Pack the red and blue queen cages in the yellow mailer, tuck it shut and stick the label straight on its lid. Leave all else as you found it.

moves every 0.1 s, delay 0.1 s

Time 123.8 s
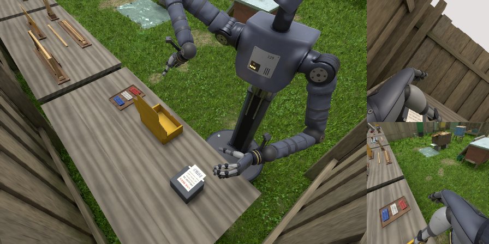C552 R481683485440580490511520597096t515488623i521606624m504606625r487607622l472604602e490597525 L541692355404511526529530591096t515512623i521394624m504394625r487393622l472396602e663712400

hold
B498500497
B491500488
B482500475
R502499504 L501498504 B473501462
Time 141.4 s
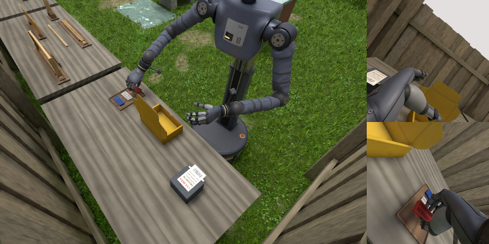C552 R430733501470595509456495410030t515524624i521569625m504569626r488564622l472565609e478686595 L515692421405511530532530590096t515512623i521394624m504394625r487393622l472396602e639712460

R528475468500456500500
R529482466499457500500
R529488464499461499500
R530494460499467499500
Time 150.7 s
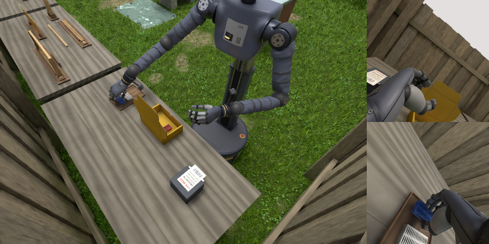C552 R406739485473595517432494427031t515523624i521569626m504570625r488563622l472566609e475691565 L515692420405511530532530590040t515480624i521426625m504425626r488425622l473423609e639712460

R541465494500462500500t501512497i499493498
R545471494500457500500t501514497i499492498m500496499
R547479493500456499500m500495499
R548485491500457499500t501514497
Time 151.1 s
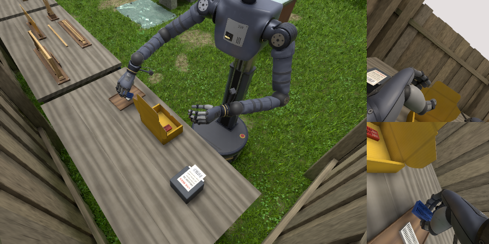C552 R423726482467594501483495402030t515524624i521569625m504570625r488563622l472566609e471683580 L515692421405511530532530590040t515480624i521426625m504425626r488425622l473423609e639712460

R548490487500459499500
R546495480500464499500
R543499472500471499500
R542502463499477499500
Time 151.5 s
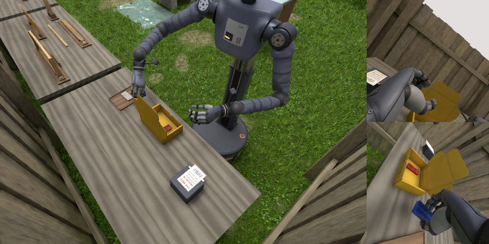C552 R444722474472595483538495408030t515524624i521569625m504570626r488563622l472566609e469681576 L515692421405511530532530590040t515480624i521426625m504425626r488425622l473423609e639712460

R541505457500482499500
R540508454500485500500t500509498i500494499m500496499
R538511456500487500500
R528517467500491500500
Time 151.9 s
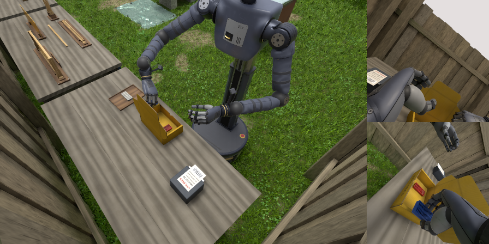C552 R462725455478595477562495421031t515524624i521569626m504570626r488563622l472566609e471686558 L515692420405511530532530590040t515480624i521426625m504425626r488425622l473423609e639712461

R516521479500495500500
R507519489t500511498i500493498
R503514495t500510498i500494498
R501507498
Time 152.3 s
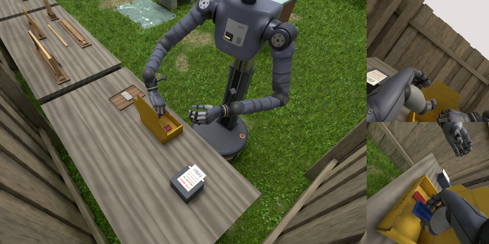C552 R468733446480595476567495426031t514523624i521568625m504570626r488563622l472566609e475689551 L515692420405511530532530590040t515480624i521426625m504425626r488425622l473423609e639712461

hold
R500500500
hold
hold
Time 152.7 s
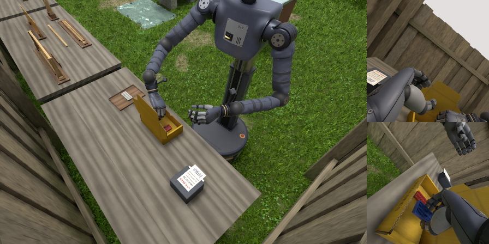C552 R468735446480595475567495426031t514523624i521569625m504570626r488563622l472566609e475690551 L515692420405511530532530590040t515480624i521426625m504425626r488425622l473423609e639712460

R499505499
R498512498
R498519497
R498522496
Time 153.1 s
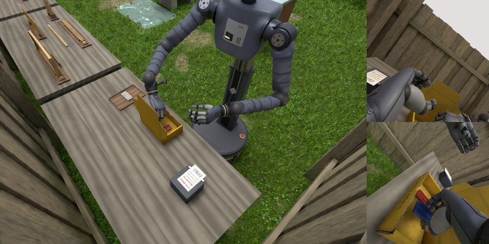C552 R468740445480595475567495426031t514523624i521569625m504570626r488563622l472566609e476691549 L515692420405511530532530590040t515480624i521426625m504425626r488425622l473423609e639712460

R499520497
R499516499
R500511500
R500507500
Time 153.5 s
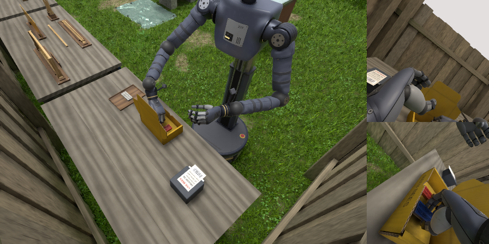C552 R467747444480595475567495426031t514523624i521569625m504570626r488563622l472566609e479693547 L515692420405511530532530590040t515480624i521426625m504425626r488425622l473423609e639712460

hold
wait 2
Rt501505499i500497499m500498499
Rt501500500i500500501m500499500
Rt500498500i500502500m500502500r500502500l500502500
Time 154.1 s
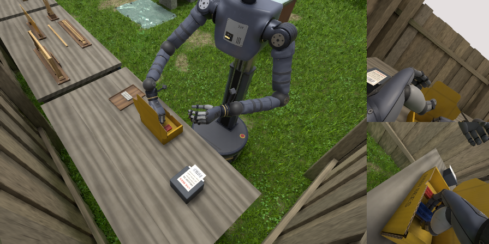C552 R467747444480595475567495426032t514523624i521569625m504570626r488563622l472566609e479693547 L515692421405511530532530590040t515480624i521426625m504425626r488425622l473423609e639712460

Rt500497500i500503500m500503500r500503500l500503500
Rt500496500i500504500m500504500r500505500l500505500
Ri500503500
Ri500501500
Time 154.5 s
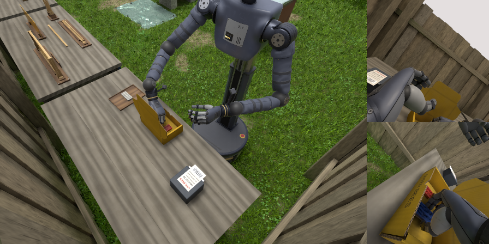C552 R467747444480595475567495426038t513520624i521573625m504574626r488568622l472571609e479693547 L515692420405511530532530590040t515480624i521426625m504425626r488425622l473423609e639712460

Rt500497500
R500495501 L502500497
R502486502t501497500 L507500492500498499500
R503473504t501500500r500506500l500506500 L514499485500496497500
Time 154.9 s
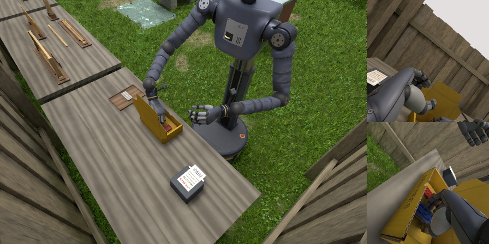C552 R467745445480595475567495426041t514517624i521573625m504574626r488569622l472571609e478692548 L517692419405511529531530590040t515480624i521426625m504425626r488425622l473423609e640712460

R504461507t501501500i500501500 L520499480500495496500
R501457511499502498500t501502500e486487517 L522499476500495496500
R497460514498506494500 L522499475500494496500
R490467519497513487500 L520500476500494496500
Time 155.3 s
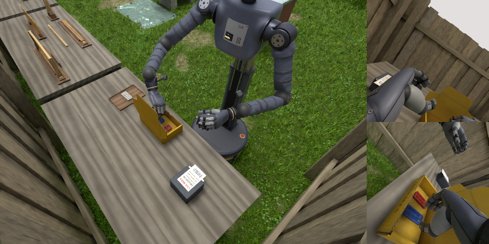C552 R468728449482595475563491423041t515518624i521574625m504574626r488575622l472577609e473688555 L526692408404517521525528593040t515480624i521426625m504425626r488425622l473423609e643711462

R482473525495522479500 L516500479500495496500
R477478528493527474500 L506501482500497495500
R477482527492529472500 L494504485501500494500
R477486524493529472500 L482506488502502494500
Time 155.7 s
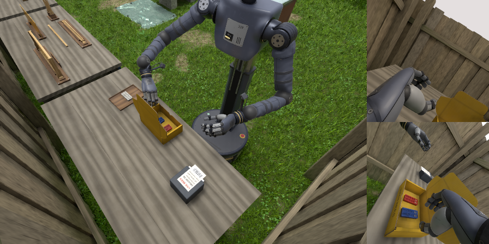C552 R460717460506594467523467408040t515519624i521574625m504574626r488575622l472577609e473688572 L529693400405524518524525594040t515480624i521426625m504425626r488425622l473423609e642711460

R475488521493528473500 L474508491502503494500
R474489518493528473500 L469508494503503494500
R473491517493529473500 L467508495503504493500
R472492516492529472500 L465508495503504492500
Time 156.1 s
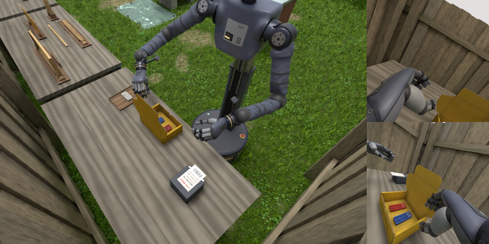C552 R449712468526583450467459415040t515519624i521574625m504574626r488575622l472577609e477689584 L516697397408532524531519593040t515480624i521426625m504425626r488425622l473423609e630710453

R472492514492529472500 L464509494504503492500
R474493509493529472500 L463510494504503491500
R476494501493529472500 L465510494504503491500
R479496492493527474500 L470510495504502492500
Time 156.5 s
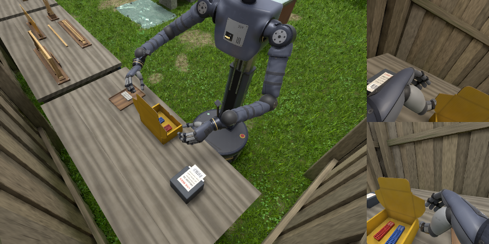C552 R438708471531563429421476444040t515519624i521574625m504574626r488575622l472577609e480691589 L500702395415542531538509592040t515480624i521426625m504425626r488425622l473423609e614706446

R484496483494525477500 L476511496504501493500
R489497480495520481500 L482509497503501494500
R493498484496514487500 L488506498502500496500
R496500491498508493500 L493504500501500497500
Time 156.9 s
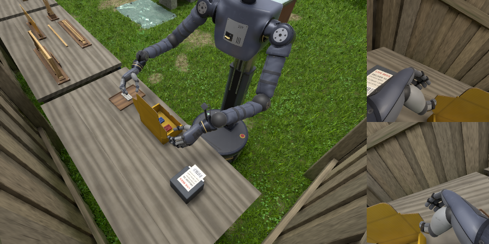C552 R432706464523549416404498472040t515519624i521574625m504574626r488575622l472577609e487701577 L492706394419547534540501592040t515480624i521426625m504425626r488425622l473423609e605703444

R498500497500503497500
hold
R501500501500500500500
R501500500
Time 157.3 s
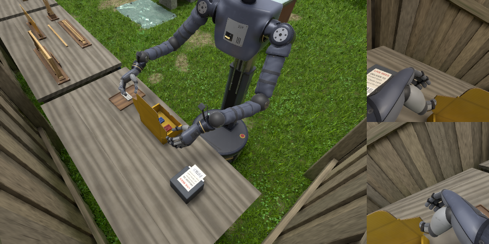C552 R431706463522548415403500475040t515519624i521574625m504574626r488575622l472577609e488702575 L491706394420549535540500592040t515480624i521426625m504425626r488425622l473423609e604703443

L500500499e505497494
Le512491484
Le517486477
Le517483476
